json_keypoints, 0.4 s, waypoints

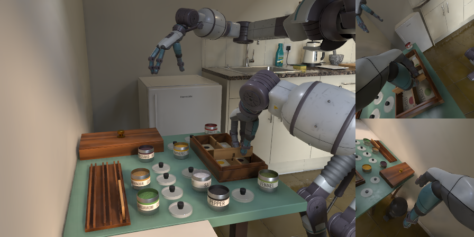R 660 -417 1053, 1 0 -100, 94 34 1, 119, tips 21 -14 152, 30 130 154, 6 130 155. L 530 69 849, -2 -8 -100, 2 100 -8, 0, tips 21 -48 153, 34 -68 154, 9 -68 154. Base. Camera 940 857 1196, -23 -93 -28, -97 25 -1
{"right": {"points": [658.8, -417.3, 1172.5, 594.2, -440.8, 1052.1, 724.8, -393.2, 1053.0], "thumb": [21.4, -13.6, 151.9], "index": [29.9, 129.6, 153.6], "middle": [5.8, 130.3, 154.5]}, "left": {"points": [532.4, 78.9, 968.6, 530.2, 79.4, 848.2, 529.9, 59.0, 849.8], "thumb": [21.4, -47.6, 153.1], "index": [34.1, -68.5, 154.4], "middle": [8.7, -68.4, 154.4]}, "base": [0.0, 0.0, 0.000]}

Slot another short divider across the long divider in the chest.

{"right": {"points": [658.8, -417.4, 1172.5, 594.2, -440.8, 1052.1, 724.8, -393.2, 1053.0], "thumb": [21.2, -13.5, 151.9], "index": [30.0, 129.5, 153.6], "middle": [5.7, 130.2, 154.5]}, "left": {"points": [532.8, 78.1, 965.3, 530.0, 78.6, 844.9, 529.6, 58.6, 846.5], "thumb": [23.5, -65.9, 146.8], "index": [32.1, -59.1, 150.7], "middle": [8.0, -60.1, 150.2]}, "base": [-0.1, 0.0, 0.000]}
